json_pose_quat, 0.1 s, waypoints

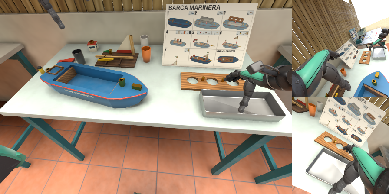R 568 -156 79, -4 20 -98, 98 21 0, 96, tips 15 -30 112, 21 123 113, 4 124 114, -13 124 110, -29 120 89. L 532 400 341, 21 -51 -83, -69 53 -50, 96, tips 15 12 123, 21 -106 124, 4 -106 125, -13 -107 122, -28 -104 102. Base. Head 18 40. Camera 147 27 466, 62 24 -75, 31 -95 -5
{"right": {"position": [0.568, -0.156, 0.079], "rotation": [0.081, -0.626, -0.772, -0.066], "gripper": 0.096, "thumb": [0.015, -0.030, 0.112], "index": [0.021, 0.123, 0.113], "middle": [0.004, 0.124, 0.114], "ring": [-0.013, 0.124, 0.110], "little": [-0.029, 0.120, 0.089]}, "left": {"position": [0.532, 0.400, 0.341], "rotation": [0.011, 0.390, -0.875, 0.288], "gripper": 0.096, "thumb": [0.015, 0.012, 0.123], "index": [0.021, -0.106, 0.124], "middle": [0.004, -0.106, 0.125], "ring": [-0.013, -0.107, 0.122], "little": [-0.028, -0.104, 0.102]}, "base": [0.000, 0.000, 0.000], "head": [0.321, 0.697]}

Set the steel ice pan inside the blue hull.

{"right": {"position": [0.567, -0.155, 0.062], "rotation": [0.082, -0.622, -0.775, -0.069], "thumb": [0.015, -0.030, 0.113], "index": [0.021, 0.124, 0.113], "middle": [0.004, 0.125, 0.114], "little": [-0.029, 0.120, 0.090]}, "left": {"rotation": [0.010, 0.393, -0.874, 0.286]}}
